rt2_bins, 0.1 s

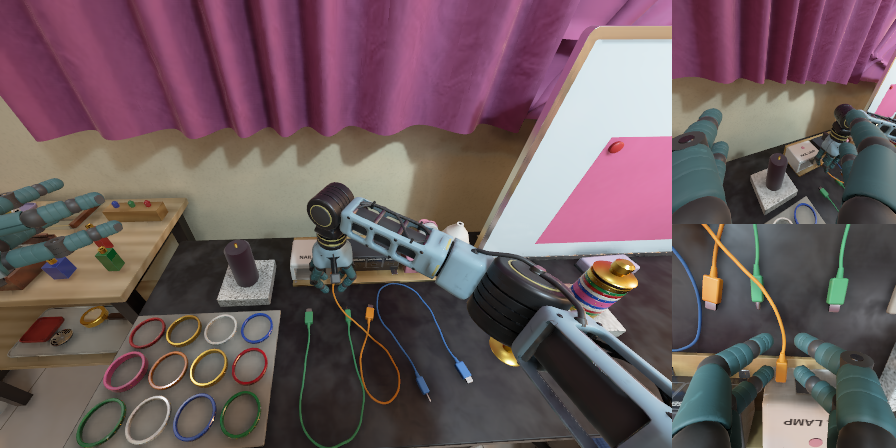R 506 26 56, -1 -1 -100, -14 99 0, 19, tips 19 -17 131, 19 18 131, -19 18 131, -19 -18 131. L 385 341 359, 88 -48 -7, -46 -87 16, 112, tips 19 66 131, 19 -66 131, -19 -66 131, -19 66 131. Base. Camera 137 5 557, 75 3 -66, 4 -100 0

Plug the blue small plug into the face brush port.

0 120 121 133 131 124 101 195 128 128 128 128 128 128 128 128 128 128 128 128 128 128 128 128 128 128 0 128 128 128 128 128 128 128 128 128 128 128 128 128 128 128
